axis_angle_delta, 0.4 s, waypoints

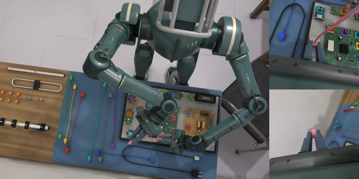R 539 -120 324, 72 -52 -46, -69 -58 -43, 13. L 510 18 53, 0 -72 -69, -100 2 -1, 11. Base. Camera 565 -120 1420, -21 -2 -98, -15 99 1

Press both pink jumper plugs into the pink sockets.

right position: 0.0 0.0 0.0; gripper: 0.0
left position: 0.0 0.1 -0.8; rotation: -0.77 0.02 0.64 0.5; gripper: 0.0
base: 0.0 0.0 0.0
